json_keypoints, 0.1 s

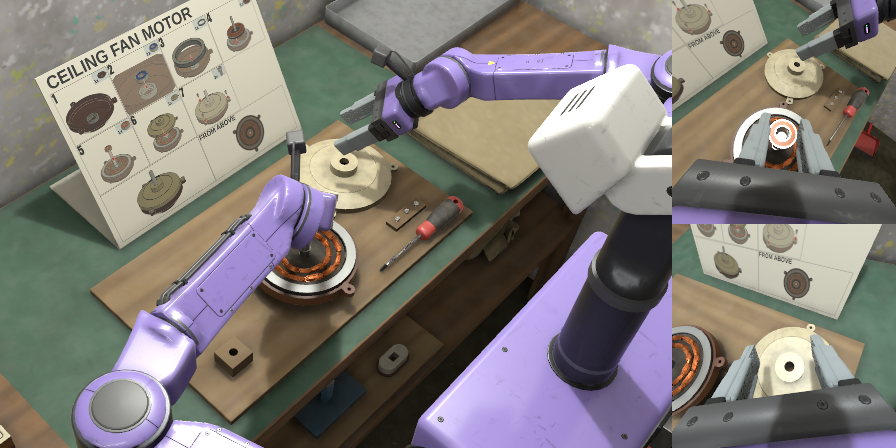R 605 -319 944, 61 40 -68, 55 -83 0, 64. L 513 -120 992, 37 -63 -69, -86 -51 0, 34. Base. Camera -27 532 1924, 39 -53 -75, -74 -66 8
{"right": {"points": [531.8, -367.9, 1025.8, 581.7, -284.4, 943.8, 628.4, -354.6, 944.0]}, "left": {"points": [468.6, -45.3, 1074.8, 490.1, -134.1, 992.5, 536.4, -106.5, 992.4]}, "base": [0.0, 0.0, 0.000]}

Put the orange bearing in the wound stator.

{"right": {"points": [531.8, -367.8, 1025.8, 581.6, -284.3, 943.8, 628.3, -354.5, 944.1]}, "left": {"points": [467.9, -45.0, 1068.6, 493.6, -131.4, 986.4, 531.4, -108.8, 986.2]}, "base": [0.1, 0.0, 0.000]}
